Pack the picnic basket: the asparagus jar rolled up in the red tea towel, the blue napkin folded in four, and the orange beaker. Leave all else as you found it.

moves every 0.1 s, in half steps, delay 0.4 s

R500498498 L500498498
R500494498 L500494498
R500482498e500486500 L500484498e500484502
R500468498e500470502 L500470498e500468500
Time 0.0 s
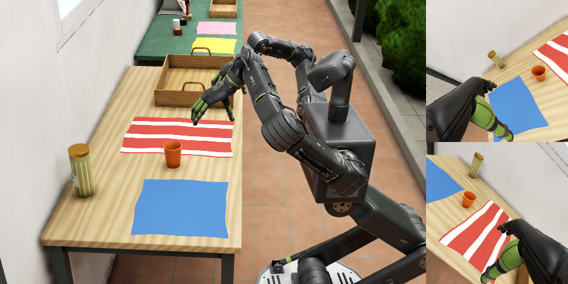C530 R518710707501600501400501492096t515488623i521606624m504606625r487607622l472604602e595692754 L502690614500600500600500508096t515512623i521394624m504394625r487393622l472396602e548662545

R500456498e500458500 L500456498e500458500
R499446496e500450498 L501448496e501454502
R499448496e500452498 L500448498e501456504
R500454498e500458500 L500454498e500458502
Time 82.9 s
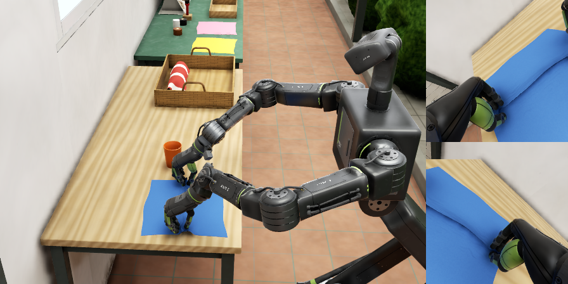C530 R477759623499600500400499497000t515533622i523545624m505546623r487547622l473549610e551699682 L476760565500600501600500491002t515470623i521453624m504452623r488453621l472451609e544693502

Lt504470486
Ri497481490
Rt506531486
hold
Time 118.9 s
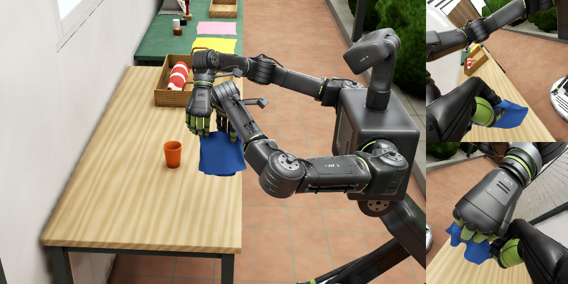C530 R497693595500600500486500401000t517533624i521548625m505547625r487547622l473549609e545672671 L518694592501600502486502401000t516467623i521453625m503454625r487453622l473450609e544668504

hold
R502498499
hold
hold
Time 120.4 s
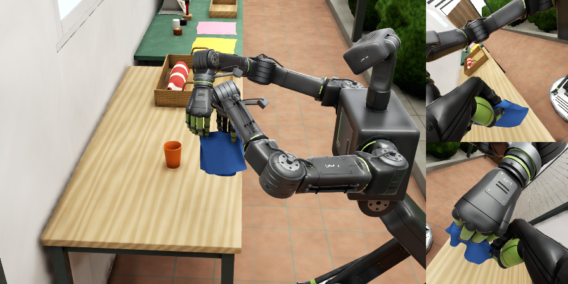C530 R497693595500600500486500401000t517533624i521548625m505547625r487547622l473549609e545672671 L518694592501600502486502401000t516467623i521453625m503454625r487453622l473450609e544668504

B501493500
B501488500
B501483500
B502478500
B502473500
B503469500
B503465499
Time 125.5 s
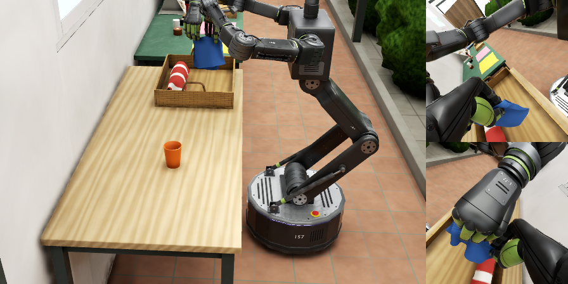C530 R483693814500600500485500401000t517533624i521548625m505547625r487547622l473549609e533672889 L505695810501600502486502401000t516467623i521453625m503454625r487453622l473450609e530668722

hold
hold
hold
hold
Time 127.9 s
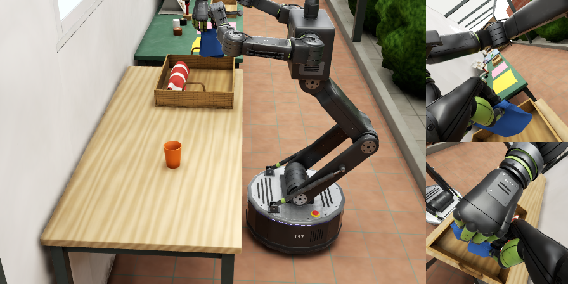C530 R491700865501594533494533406000t517534624i521548625m505547625r487547622l473549609e545672911 L513702864502594534495535406000t516467623i521453625m503454625r487453622l473451609e524676751

R500570473516500500500 L500572473516500500500
R501558463510500500500 L500558465511500498500
R501552453 L499552454506500499500
R500538440 L500540442502500500500
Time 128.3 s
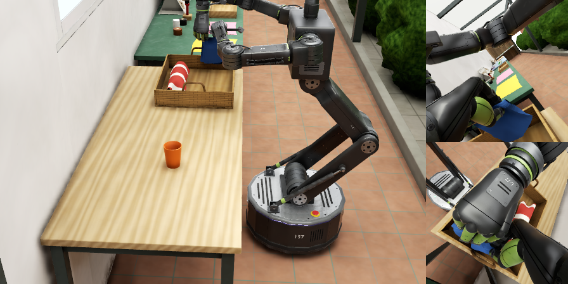C530 R492716871502587550496550413000t517534624i521548625m505547625r487547622l473549609e547676913 L514718871502586551497551414000t516467623i521453625m503454625r487453622l473451609e523691752

R498530432496498501500e474512465 L498532432496500501500
R498528430492498500500e479508468 L498528430492500500500
R498530434489500502500e480516471 L500530432490500500500e511498447
R499534438485502501500 L499536434485500501500
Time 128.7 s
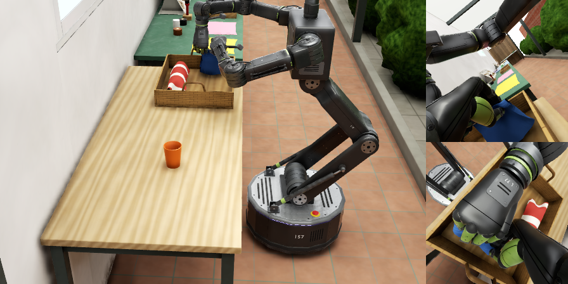C530 R492729863502583555496556417000t516534624i521548625m505547625r487547622l473549609e542681909 L513731863502582557497557418000t516467623i521453625m503454625r487453622l473451609e527707744

R498536440481500502500 L499536438481500502500
R498540442479500501500 L500542440479500501500
R499542444479500501500 L498540442479500501500
R499540444481500502500 L499538444479500501500
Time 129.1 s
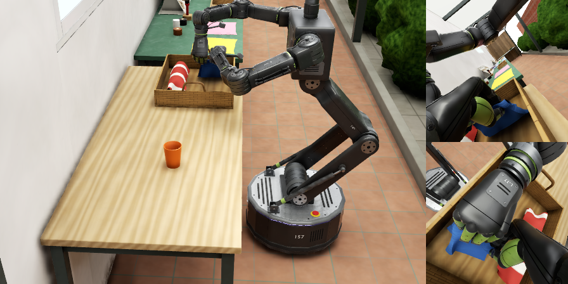C530 R491736848501586550497550414000t516534624i521548625m505547625r487547622l473549609e538684902 L513738848502585552497552415000t516467623i521453625m503454625r487453622l473451609e530710732

R499536446483500502500 L499536444482500500500
R498528448489500503500 L499530446487500501500
R499522452493500502500 L500522451494500501500e514500468
R500516457496500501500e488506472 L500516457496500501500
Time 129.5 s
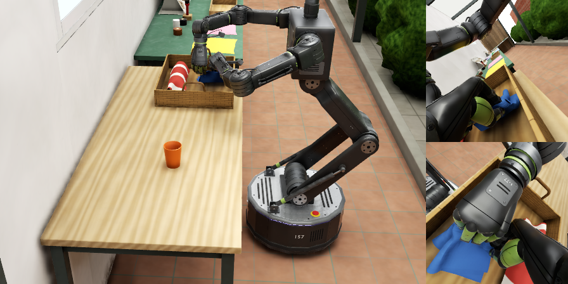C530 R491746835501593537496537407000t517534624i521548625m505547625r487547622l473549609e536691898 L512747834501592538497538408000t516467623i521453625m503454625r487453622l473451609e532708723

R500514465 L500512465
R501504480 L501506480
hold
hold
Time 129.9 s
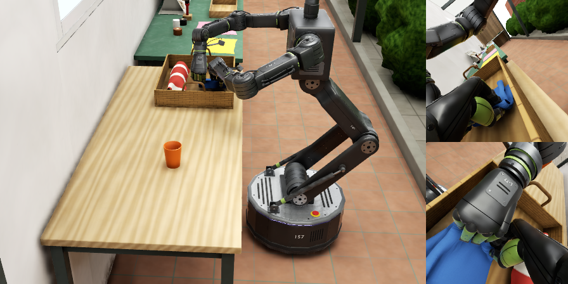C530 R490752823500596529496529405000t517534624i521548625m505547625r487547622l473549609e534697893 L512754823501595531497531405000t516467623i521453625m503454625r487453622l473451609e535707716

R501498502
hold
hold
hold
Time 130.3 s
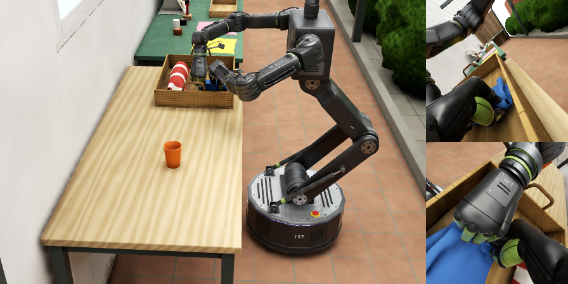C530 R490753820500596529496529404000t517534624i521548625m505547625r487547622l473549609e533697889 L512755819501595530496530405000t516467623i521453625m503454625r487453622l473451609e537707713

R500500500
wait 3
Rt503532485i498483491m500493495r500503500l499503500 Lt502472488i498514493m501504497r499495502l498496501
R502496500t500513495i500501499m499509500r499512501l497513502 Lt500499501i501486503m499478504r498477505l494481503
Rt499489500i500523501m499522501r499527501l498525501 L502496500t499532503i500459504m499455504r499450502l496459499
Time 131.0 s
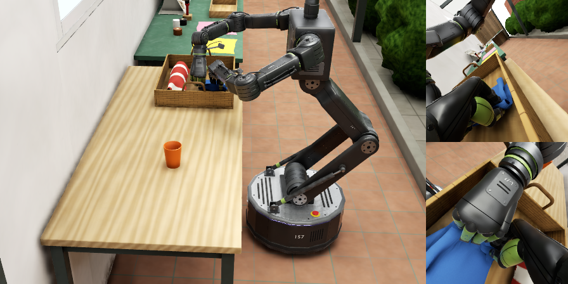C530 R490753820500596529496529404000t517534624i521548625m505547625r487547622l473549609e533697889 L512755819501595530496530405000t516467623i521453625m503454625r487453622l473451609e537707713

Rt498479501i500527501m500529500r499528500l500526500 Lt499545501i501446500m500447500r500449498l502453492
Rt499475502i499523499m500523499r501518499 Li499459497m502463497r502466495l504470492
Rt499487501i500513499m500512499r501509499l501509499 Lt500523495i499479495m502481496r502485496l504488495
R502498500t500496500l501505499 Lt500515496l501494497
Lt500512496
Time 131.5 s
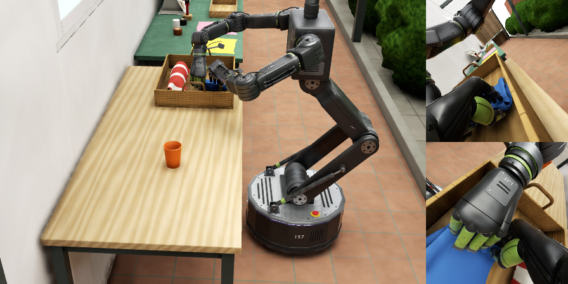C530 R490753820500596529496529404013t516533623i521561626m504562626r486566623l470567611e533697889 L512755819501595530497530405043t516482627i522425629m502422630r485417627l467420612e537707713

L502502499
hold
Lt500502499
Lt500500499
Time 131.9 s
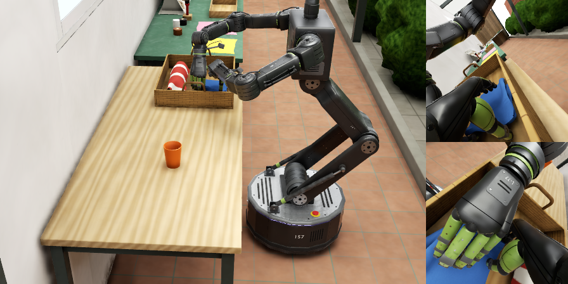C530 R490753820500596529496529404050t515514624i521579625m504579625r487580622l472581610e533697889 L512754819501595530497530405096t515512623i521394624m504394626r487393622l472398604e537707713

Lt501499500
Lt502498501
Lt502497502
Lt501497502
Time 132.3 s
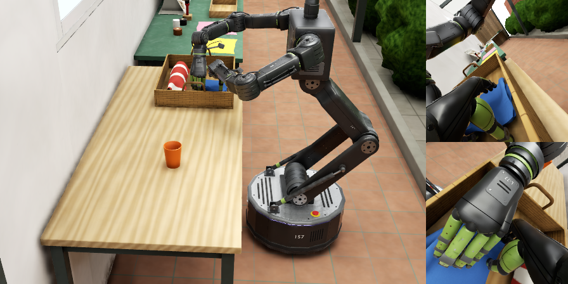C530 R490753820500596529496529404050t515514624i521579625m504579625r487580622l472582609e533697889 L512755819501595530497530405096t515518621i521394624m504394625r487393622l472397603e537707713

R502496500 Lt500496502
L504498501t499495502
R502496500
R502496500 L501496502t500496501
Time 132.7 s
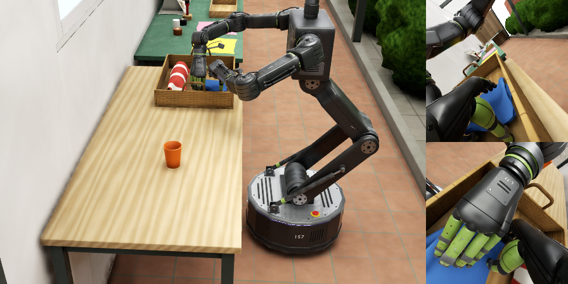C530 R490753820500596529496529404050t515514624i521579625m504579625r487580622l472582609e533697889 L512755819501595530497530405096t516516622i521394624m504394625r487393622l472397603e537707713

R502486499 L500488498t500496501
R502472492 L502472492
R501456488 L501454488t500501500
R501444486 L503440488
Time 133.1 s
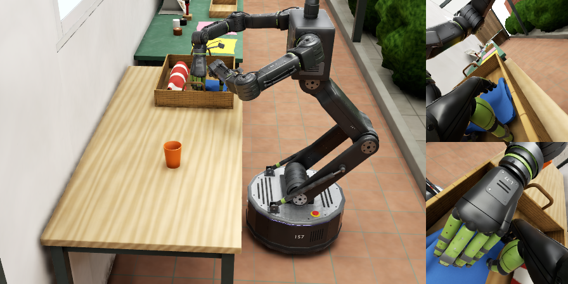C530 R490753820500596529496529404050t515514624i521579625m504579625r487580622l472582609e533697889 L512755819501595530497530405096t515513623i521394624m504394625r487393622l472397603e537707713

R502434492498502500500 L503428486498498500500t500502500
R503422503494504501500 L503416486492496498500e492438492
R504412517487508501500 L502410484484490498500
R503406532479514503500 L503406480476484498500
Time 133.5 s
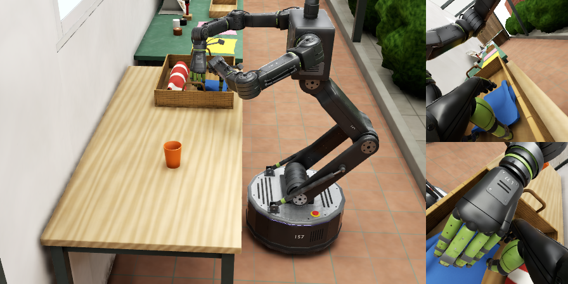C530 R490746818500596529496529404050t515514624i521579625m504579625r487580622l472582609e532695888 L512748817501595530497530405096t515511623i521394624m504394625r487393622l472397603e537704711

R504406542474518504500e529476560 L499408469472480497500e495450503
R508408551474522504500e533476568 L494410457472476497500e505418497
R514424561477524503500e545486570 L485430441478476499500e519414480
R523440575483526502500e555492577 L471448423484478500500e528448468
